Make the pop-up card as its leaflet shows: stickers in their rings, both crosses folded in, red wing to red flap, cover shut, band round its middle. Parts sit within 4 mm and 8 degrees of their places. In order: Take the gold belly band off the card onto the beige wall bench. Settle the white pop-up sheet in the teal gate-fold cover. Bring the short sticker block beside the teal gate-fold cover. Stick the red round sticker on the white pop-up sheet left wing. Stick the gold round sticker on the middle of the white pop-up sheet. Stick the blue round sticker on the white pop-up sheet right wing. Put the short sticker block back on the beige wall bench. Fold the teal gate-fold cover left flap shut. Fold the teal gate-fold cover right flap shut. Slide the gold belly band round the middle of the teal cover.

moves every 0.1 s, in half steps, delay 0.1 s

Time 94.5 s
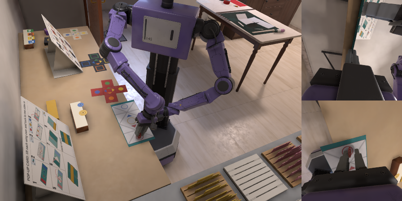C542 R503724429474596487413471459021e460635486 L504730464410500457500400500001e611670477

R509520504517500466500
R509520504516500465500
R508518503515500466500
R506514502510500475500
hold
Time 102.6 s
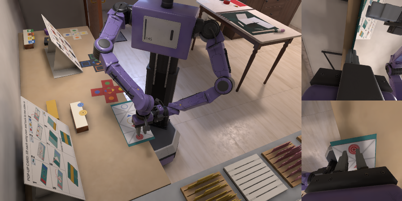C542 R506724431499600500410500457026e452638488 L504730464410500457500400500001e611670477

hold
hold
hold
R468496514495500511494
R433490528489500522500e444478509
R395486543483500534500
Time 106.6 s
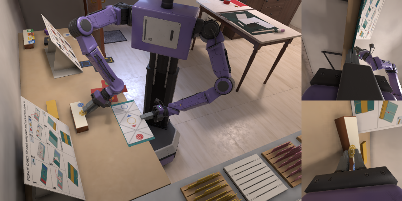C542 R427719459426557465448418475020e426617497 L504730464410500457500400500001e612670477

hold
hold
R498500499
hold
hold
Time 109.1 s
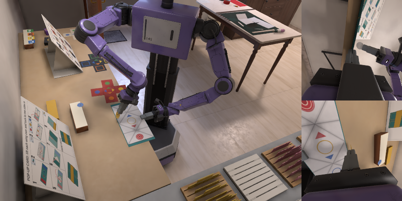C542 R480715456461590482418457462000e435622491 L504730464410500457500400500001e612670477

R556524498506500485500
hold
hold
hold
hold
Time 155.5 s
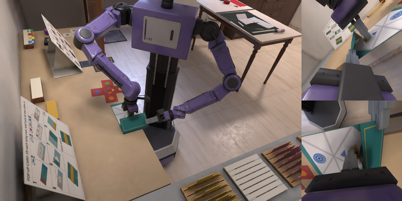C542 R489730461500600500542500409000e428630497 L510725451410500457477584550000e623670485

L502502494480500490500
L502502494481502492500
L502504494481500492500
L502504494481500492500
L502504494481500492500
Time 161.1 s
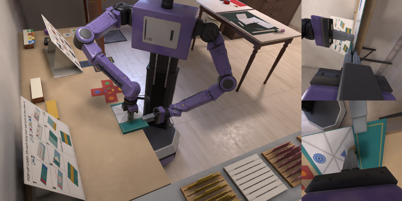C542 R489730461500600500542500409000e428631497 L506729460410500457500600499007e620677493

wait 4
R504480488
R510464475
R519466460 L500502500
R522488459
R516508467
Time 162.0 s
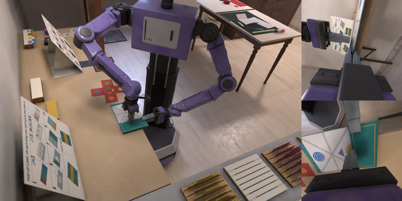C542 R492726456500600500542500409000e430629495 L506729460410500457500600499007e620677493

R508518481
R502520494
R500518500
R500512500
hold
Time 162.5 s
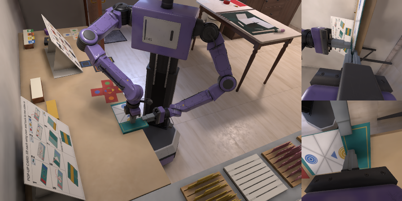C542 R493729453500600500542500409000e433631494 L506729460410500457500600499007e620677493

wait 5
R500508500
hold
R500510500
hold
R500512500
hold
hold
L500502500502500501540
L500502500502500501540
L500502500502500501540
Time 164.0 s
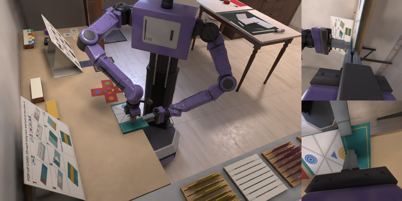C542 R493729453500600499542499409000e433631493 L506730460410500457500600499047e620677493

L500500497502500501512
hold
hold
hold
hold
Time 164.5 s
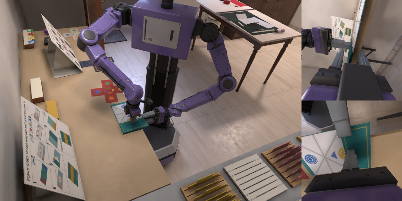C542 R493729453500600499542499409000e433631493 L506730460410500457500600500052e620677493

hold
hold
L495496506
L485486531
L472478556
L465480576
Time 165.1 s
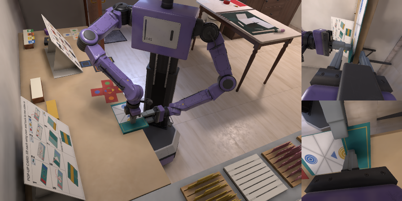C542 R493729453500600499542499409000e433631493 L503727466410500457500600500052e620678495

L461486585
L460492589e487528552
L459492587
L463494579
L470494562503500500500
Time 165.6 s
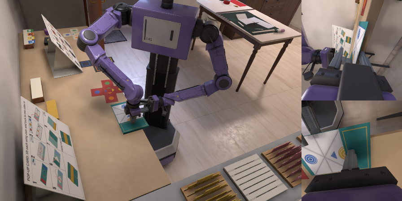C542 R493729453500600499542499409000e433631493 L495725483410500457500600500052e617683505

L484492535508500503500
L495486511519500508500
L503484492535500516500
L506486485551500525500
L507486480562500530500
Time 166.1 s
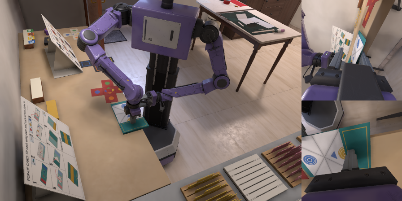C542 R493729453500600499542499409000e433631493 L494723487410500457492598517053e617683505

L508488479565500533500e508486471
L509488477567500531500e509486474
L509490477565500530500e508486476
L510494475563500529500e506486472
L508498479562500530500e502488474
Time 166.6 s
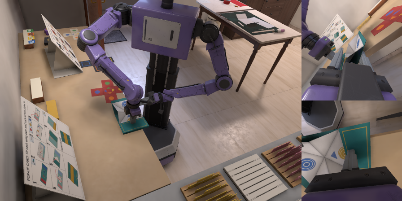C542 R493729453500600499542499409000e433631493 L496720482409500458472574561053e619680499

L505504486560500529500
L501508496559500528500
L497510500557500527500
L495510504557498527500
L496508505559500528500
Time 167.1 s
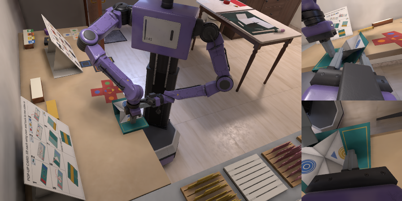C542 R493729453500600499542499409000e433631493 L496722482410500457459529586052e618679495

L496508505551500525500
L500506500533500516500
L500504500515500506460
L500500497504500501460
L500500497500500500460
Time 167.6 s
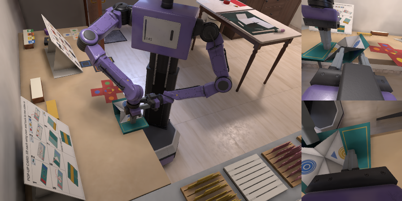C542 R493729453500600499542499409000e433631493 L496723482410500457458508590016e616679493

L500502497500500500484
L500502497
Le503504507
hold
hold
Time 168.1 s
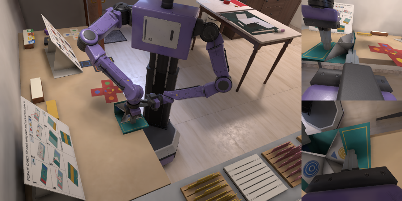C542 R493729453500600499542499409000e433631493 L496723482409500458458509590000e616679494

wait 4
L500502497
hold
hold
L501502491514500505500
L505502486525500510500
L507502483535500516500
R496512502 L507502483537498517500
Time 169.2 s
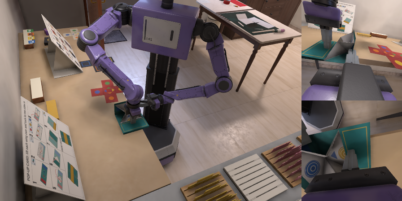C542 R493729453500600499542499409000e433631493 L497722481409500458458497591000e617678492

L506504485539498518500
L506504485539500518500
L506504485539500518500
L506506485539500518500
L505506486539498518500e499496494
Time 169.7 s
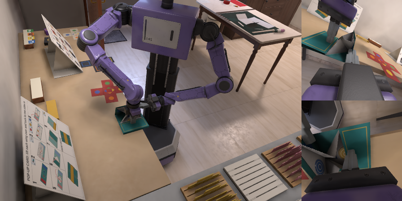C542 R493729453500600499542499409000e433631494 L498723478409500458460466585000e616677489

L505506486539498518500e499496494
L505506486537500517500e499496494
L505508486537500517500
L505508486537500517500
L504508488537498517500
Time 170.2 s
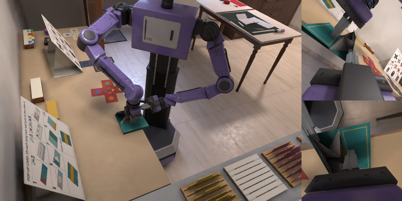C542 R493729453500600499542499409000e433631494 L499724476409500458467436570000e616676487

L503506490526498512500
L502504494515498506500
L501502496513500507500
L500500497517500507500
L498500499520498510500
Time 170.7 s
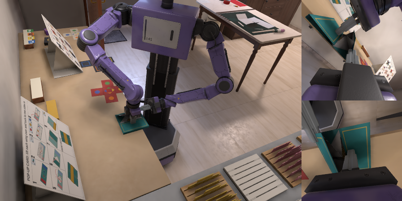C542 R493729453500600499542499409000e433631494 L499725475409500458472426561000e615675485

L498500499522498511500
L497502500522500511500
L499502502522500511500
L498502503522500511500
L496502505520498510500
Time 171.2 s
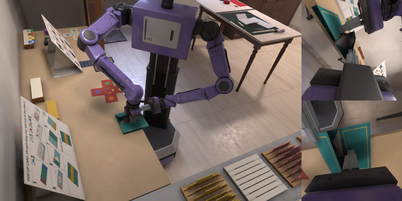C542 R493729453500600499542499409000e433631494 L499725476409500458478415547000e614675485

L496504505520498510500
L498504503520500510500
L498506503520500510500e499504504
L498506503519500508500
L496506505519500508500
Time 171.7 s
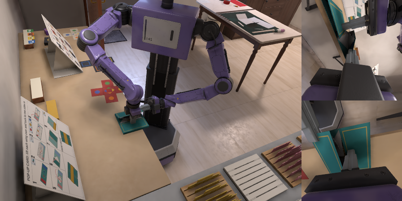C542 R493729453500600499542499409000e433631494 L498726477409500457484408535000e614675485

L498506503517500507500
L498504503514500505500
L499502502506500502500
L499500502491500496500
L499496502478500489500
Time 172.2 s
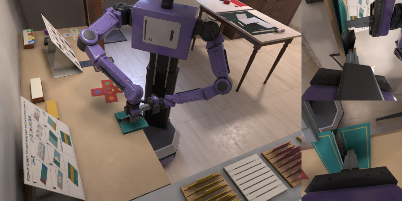C542 R493729453500600499542499409000e433631494 L498726477410500457486405530000e613676485

L499496502469500485500
L499494502465500484500
L499494502465500484500
L499496502467500484500
L500498500478500489500
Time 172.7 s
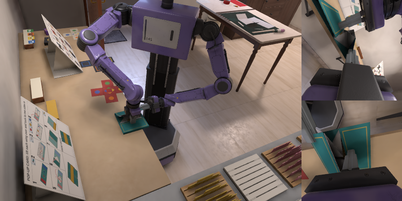C542 R493729453500600499542499409000e433631494 L498725478409500457476418552000e614676486

hold
L500500497497500498500
hold
hold
hold
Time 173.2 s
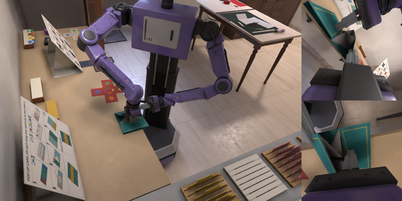C542 R493729453500600499542499409000e433631494 L498725478409500458474421556000e614676486

hold
hold
L500502497500500500516
hold
hold
R498514503
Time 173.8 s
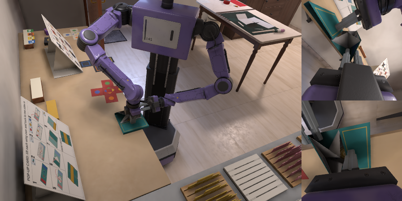C542 R493729453500600499542499409000e433631494 L498725478409500458474421556016e614676486

L500502500
L509502504
R498512503 L520502510e519498511
L534502515
L540502517
L538502515
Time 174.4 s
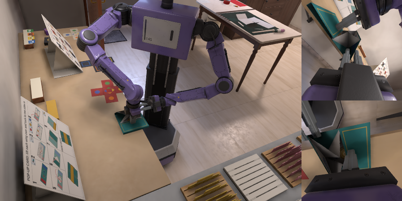C542 R493729453500600499542499409000e433631494 L502725480409500457474421556016e618675487

L530502517506500502540
L506510529535500516540
L484520545568500532540
L468526558592500544538e455532512
L463528555592500544500e452532515
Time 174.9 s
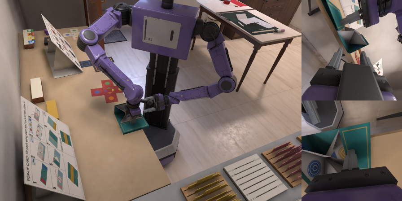C542 R493729453500600499542499409000e433631494 L504727486409500458483408535085e616677488

L454520529565500530500
L448510497534500515500
L456502466
R497514500 L475500450
L499500440
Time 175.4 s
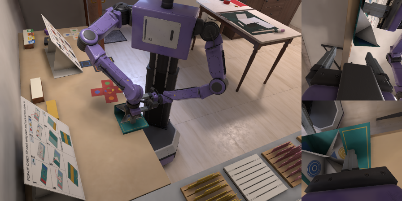C542 R493729453500600499542499409000e433631494 L495730488410500457500400500094e608680488

R497512500 L516500437
L527502436
L530502435e521478481
L529502437
L525500442500500500476
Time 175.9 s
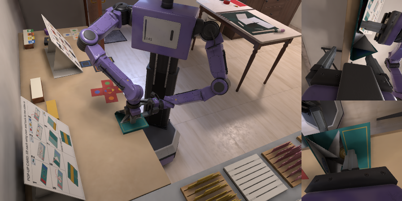C542 R493729453500600499542499409000e433631494 L499730475409500458500400500094e611675482

L522500449
L518502458500498500460
L513502468500498500470
L510502475500500500479
L508500479
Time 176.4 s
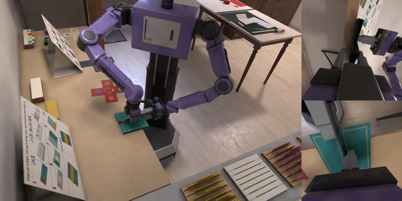C542 R493729453500600499542499409000e433631493 L503730466410500457500400500026e613672479

L507502483500500500496
R498512503 L504502488
L503502492500500500480
hold
hold
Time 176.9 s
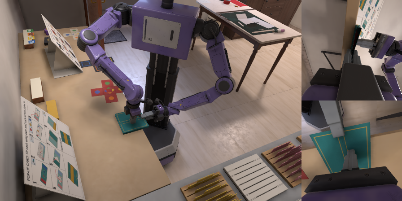C542 R493729453500600499542499409000e433631493 L504730464410500457500400500007e613671478

hold
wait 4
R492470504502506501500
R479442512502516501540
R448422524502532501540
R415428542501546498540
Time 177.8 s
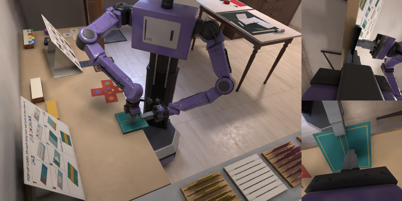C542 R491723454500600499537499407028e428626495 L504730463409499458501400500007e613671478

R386452556501552498535
R371476562501552498500
R363494564502550501500
R361500562502550501500
R359500556502552501500e425496621
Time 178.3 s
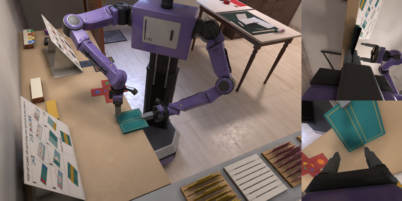C542 R467715466500600499502499400075e408620515 L504730463409499458501400500007e613671478

R358500550502552501500e436502622
R354500538502552501500
R352500526502552501500
R349502514502554501500
R349502504502556501500
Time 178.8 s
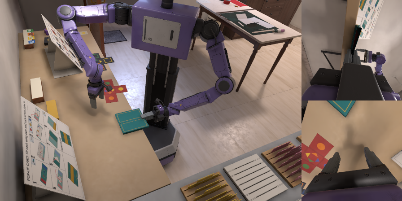C542 R436715474500600500464500407075e397620539 L504729463409499458501400500007e613670478

R348502491500556500500
R351500481500554500500
R351500474500552500500
R353502470502554501500
R356508467500556503500
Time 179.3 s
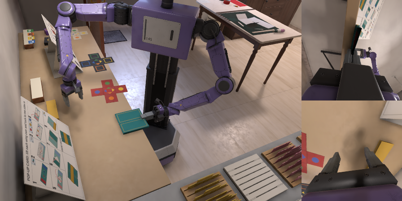C542 R404715472501600500430501429075e396620545 L504730463409499458501400500007e613670478

R363518467499558502500
R393540474499546502500
R429554483499532502500
R466548493
R488526496
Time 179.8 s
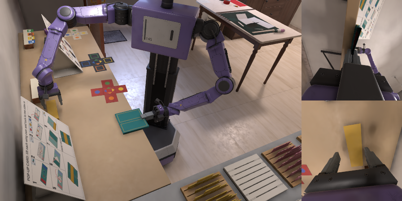C542 R380722466501600500410501457075e398625536 L504730463409499458501400500007e613670478

R498508499
hold
hold
hold
hold
hold
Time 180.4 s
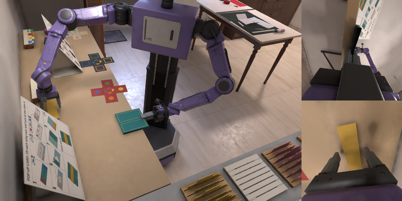C542 R379724466500600500409500458075e398625535 L504730463409499458501400500007e613671478

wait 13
R500514497500500500489
R500526497
R500526497
hold
hold
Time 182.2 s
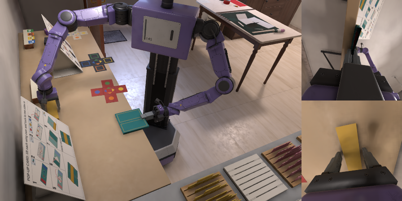C542 R379728465500600500409500458064e399627534 L504730463409499458501400500007e613671478

hold
hold
hold
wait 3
R500500500500500500497
R500500500500500500496
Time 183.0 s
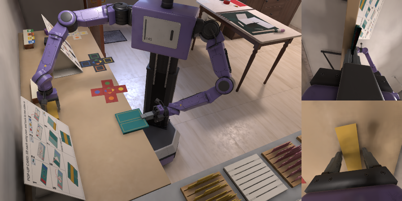C542 R379728466500600500409500458061e399627534 L504730463409499458501400500007e613671478

hold
R500500500500500500497
hold
R500500500500500500497
hold
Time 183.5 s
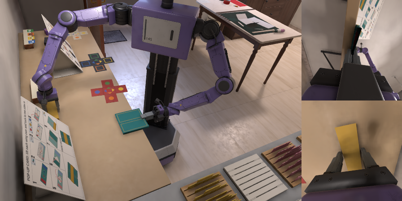C542 R379728466500600500409500458054e399627534 L504730463409499458501400500007e613671478

R500500500500500500497
hold
R500500500500500500497
hold
hold
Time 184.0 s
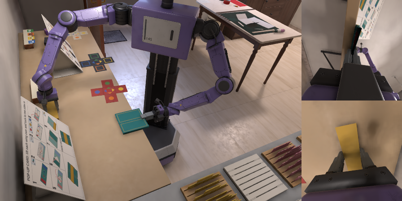C542 R379727466500600500409500458049e399627534 L504730463409499458501400500007e613671478

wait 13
R507466500 L500502500
R518434503e487476535
R544414507 L500500500
R571424514
R598450519502502501500
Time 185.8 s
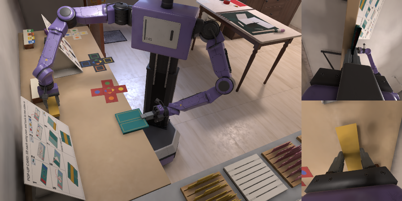C542 R385716467499600499409499458049e396622541 L504729463410499457501400500007e613671478

R614474521 L500500500
R622492522
R625498519501502498500
R624500513
R624500503
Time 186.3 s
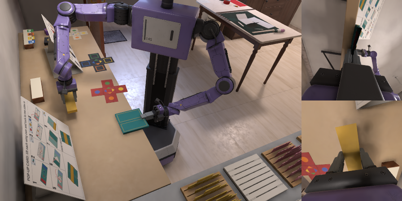C542 R413713471499600500409499459049e396620545 L504729463410500457500400500007e613670478

R623502490501502498500
R621502479
R618502467
R616500456498502499500
R610500444
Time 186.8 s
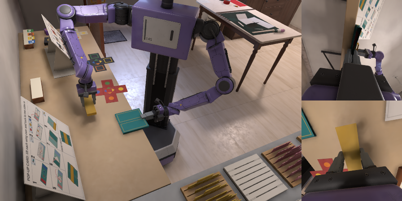C542 R436713466499600500408499460049e399620531 L504729463409500457500400500007e613670478

R606500436e546512405
R600502430501502498500e554516405
R599506428e561524409
R593522429e565528414 Le500498500
R585544438498502499500
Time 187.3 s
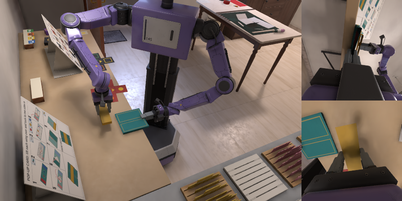C542 R458714452499600501408500461049e411623511 L504729463409500458500400500007e613670478

R560568455
R534574473
R513562489
R502540497
R498518499
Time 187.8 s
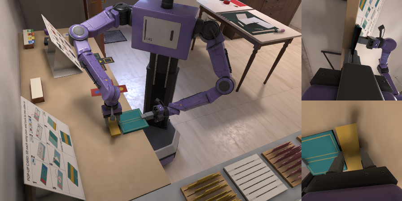C542 R466727446500600500407500462049e420632503 L504729463409500458500400500007e613670478

hold
hold
hold
hold
hold
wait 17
